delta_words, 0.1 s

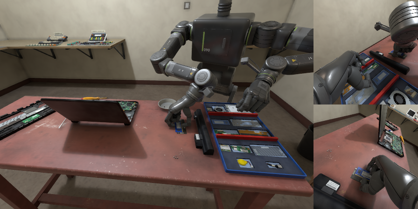R 81 402 443, 1 97 -26, -100 1 3, 14, tips 17 25 106, 17 66 108, 6 43 73, -10 40 65, -21 39 58. L 307 321 447, -47 88 -7, 41 29 86, 17, tips 17 -25 106, 17 -69 108, 7 -44 74, -10 -41 66, -21 -39 60. Base. Camera 399, -1 54 84, 100 2 0

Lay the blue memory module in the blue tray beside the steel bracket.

R down 2 close 14t500503499i501496498m500500497r500500497l501500498 L right 0 open 1t500499500i500500500m500500500r500500500l500500500 B500500500
